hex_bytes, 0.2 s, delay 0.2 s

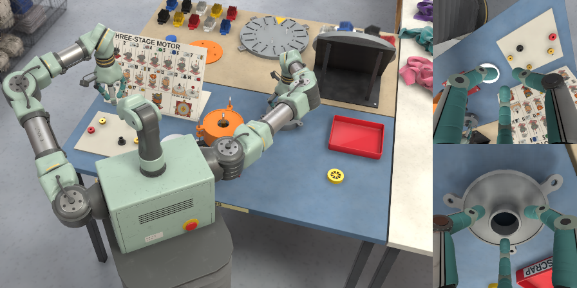R 270 1356 1444, 0 100 0, 100 0 7, 65, tips 0 -41 146, 35 20 146, -35 20 146. L -350 1102 1230, 0 100 0, -96 0 27, 26, tips 0 21 147, 18 -11 146, -18 -11 146. Base. Camera 2211, 0 74 68, 100 0 0

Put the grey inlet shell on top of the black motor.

8008008008008008008BA80081B8007EB7F28008157F2800800800800800800800D09800800800800800800800800800800800800
